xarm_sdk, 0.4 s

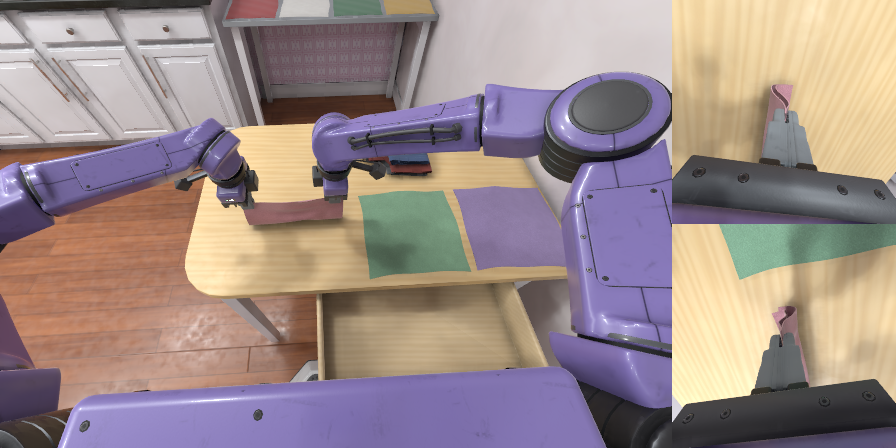R 530 -22 899, 17 0 -99, -99 -1 -17, 2. L 523 186 899, 17 1 -99, 99 2 17, 3. Base. Head -3 58. Camera 120 -4 1433, 53 -3 -85, -5 -100 0
right.set_servo_cartesian([529.8, -22.4, 899.0, -170.3, -0.1, -89.6])
right.set_gripper_position(21)
left.set_servo_cartesian([523.1, 186.4, 899.1, 170.3, -0.2, 91.3])
left.set_gripper_position(23)
base.move(0.0, 0.0, 0.0)
head.move(-3.1, 58.0)

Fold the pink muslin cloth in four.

right.set_servo_cartesian([479.5, -22.0, 861.9, -160.1, 0.2, -90.7])
right.set_gripper_position(11)
left.set_servo_cartesian([476.4, 186.4, 862.0, 160.2, -0.1, 90.1])
left.set_gripper_position(18)
